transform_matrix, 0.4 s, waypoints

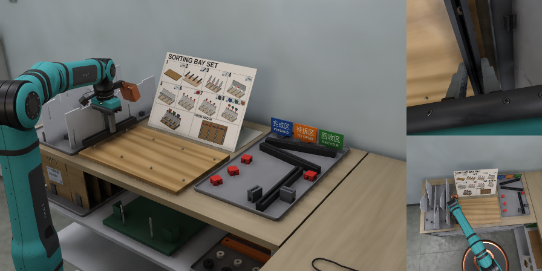R 623 150 63, 0 0 -100, 20 98 0, 23. Base. Camera -685 -935 827, 79 42 -44, 45 -89 -5
matrix: -0.980 0.201 0.003 0.623 0.201 0.980 0.002 0.150 -0.003 0.002 -1.000 0.063; gripper: 0.023
base: 0.000 0.000 0.000

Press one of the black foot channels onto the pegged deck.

matrix: -0.978 0.209 0.010 0.623 0.209 0.978 -0.001 0.150 -0.010 0.001 -1.000 0.041; gripper: 0.000
